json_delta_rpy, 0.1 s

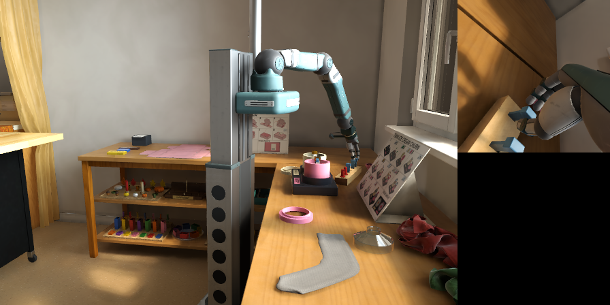R 349 620 829, 23 -3 -97, 14 99 0, 26, tips 15 26 125, 21 68 126, 4 67 125. Base. Camera 491 -1363 1224, -40 90 -19, 91 40 -1

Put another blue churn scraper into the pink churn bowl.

{"arm": {"grip": 0.18, "thumb": {"thumb_x": 0.0, "thumb_y": 2.4, "thumb_z": 0.0}, "index": {"index_x": 0.0, "index_y": -3.0, "index_z": 0.0}, "middle": {"middle_x": 0.0, "middle_y": -2.5, "middle_z": 0.0}}}
